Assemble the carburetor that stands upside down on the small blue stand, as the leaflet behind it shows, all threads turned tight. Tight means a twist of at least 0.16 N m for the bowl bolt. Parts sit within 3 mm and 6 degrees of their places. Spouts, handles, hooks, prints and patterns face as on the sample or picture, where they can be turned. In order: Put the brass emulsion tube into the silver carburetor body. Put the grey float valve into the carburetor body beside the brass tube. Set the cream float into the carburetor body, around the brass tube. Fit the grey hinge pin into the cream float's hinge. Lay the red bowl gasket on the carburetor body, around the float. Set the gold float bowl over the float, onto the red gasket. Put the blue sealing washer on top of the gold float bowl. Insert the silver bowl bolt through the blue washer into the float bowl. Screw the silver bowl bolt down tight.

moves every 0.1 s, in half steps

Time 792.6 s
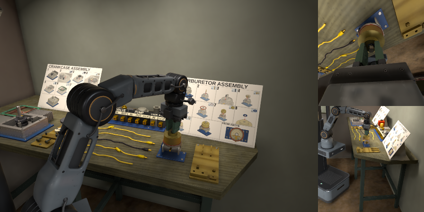C521 R517597430500600500583500444020e458545370

R500500500500394500500
R500500500500394500500
R500500500500394500500
R500500500500394500500
R500500500500394500500
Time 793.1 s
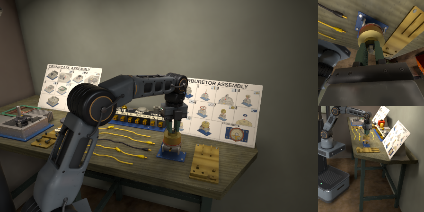C521 R517597430499600499592501540020e458545370

R500500500501394498500
R500498500501394498500
R500498500500394500500
R500500500500394500500
R501500498500402500500
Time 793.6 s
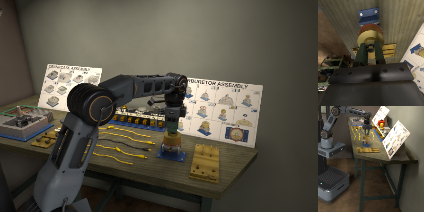C521 R517597430500600499516501599020e458545370

R501500498500440500500
R500500500500478500500
hold
R500500500500500500480
hold
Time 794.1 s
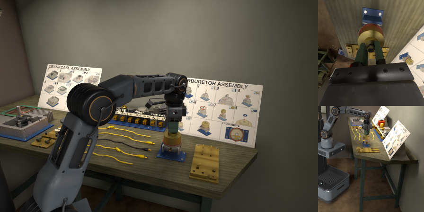C521 R517597430500600499498501600020e458545370

hold
hold
hold
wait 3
R500500500500546500500
R500500500500590500500
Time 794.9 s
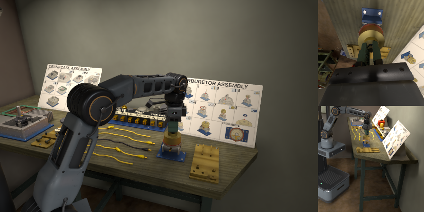C521 R517597430500600499511501599012e458545370

R500500500500606500500
R500500500500606500500
R500500500500606500500
R500500500500606500500
R500500500500606500500
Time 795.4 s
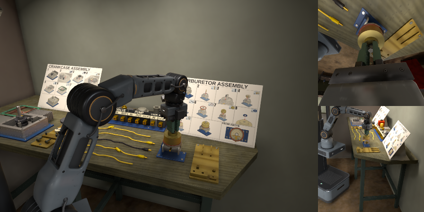C521 R517597430500600499590500544012e458545370

R500500500500606500500
R500500500500606500500
R500500500500606500500
R500500500500606500500
R500500500500606500500
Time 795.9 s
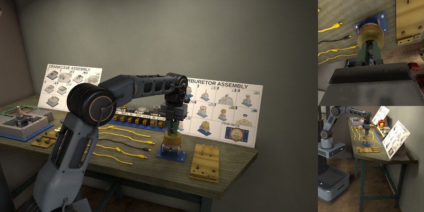C521 R517597430500600499585500448012e458545370

R500500500500606500500
R500500500500606500500
R500500500500608500500
R500500500500608500500
R500500500500606500500
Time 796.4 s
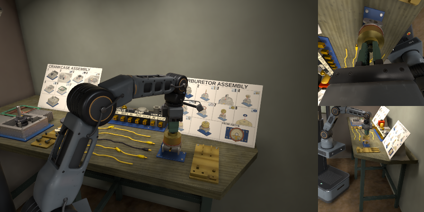C521 R517597430500600499501499400012e458545370

R500500500500606500500
R500500500499606502500
R500500500499606502500
R500500500500606500500
R499500502500606500500
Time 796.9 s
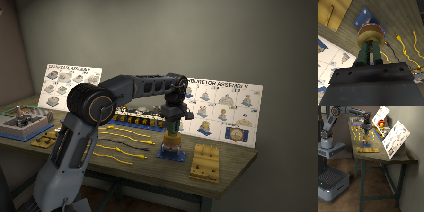C521 R517597430500600499416500445012e458545370

R499500502500606500500
R499500502500606500500
R500500500500606500500
R500500500500600500510
R500500500500562500508
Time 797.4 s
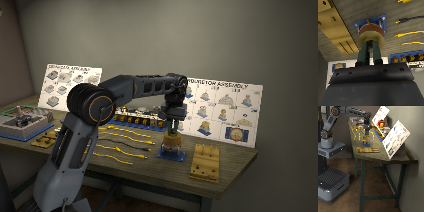C521 R517597430500600499408500540012e458545370

R500500500500522500500
hold
R500500500500492500500
R500500500500458500500
R500500500500420500500
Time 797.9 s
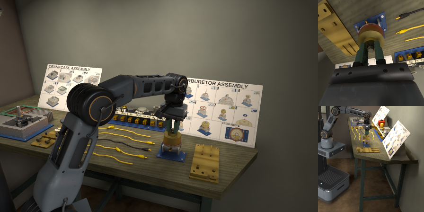C521 R517597430500600499410500543020e458545370

R500500500500402500500
R500500500500398500500
R500500500500400500500
R500500500500400500500
R500500500500400500500
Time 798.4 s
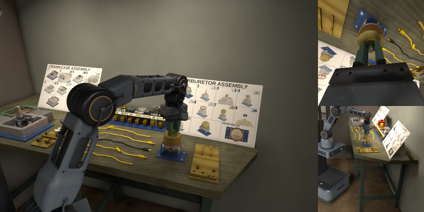C521 R517597430500600499411500455020e458545370

R500500500500400500500
R500500500500400500500
R500500500500400500500
R500500500500398500500
R500500500500400500500
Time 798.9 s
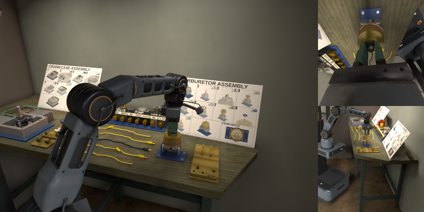C521 R517597430500600499495499400020e458545370

R500500500500400500500
R500500500500400500500
R500498500500400500500
R500498500500400500500
R500500500500400500500
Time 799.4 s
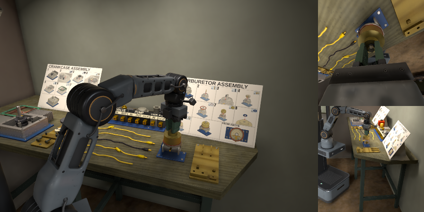C521 R517597430500600499572499431020e458545370

R500500500500400500500
R500500500500400500500
R501500498500398500500
R501500498500400500500
R500500500500406500500
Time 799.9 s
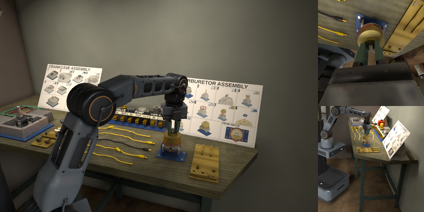C521 R517597430500600499596500528020e458545370

R500500500500442500500
R500500500500480500500
R500500500
R500500500500500500480
hold
hold
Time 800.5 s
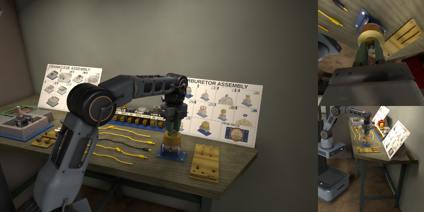C521 R517597430500600499585501552020e458545370

hold
hold
hold
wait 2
R500500500500544500500
R500500500500588500500
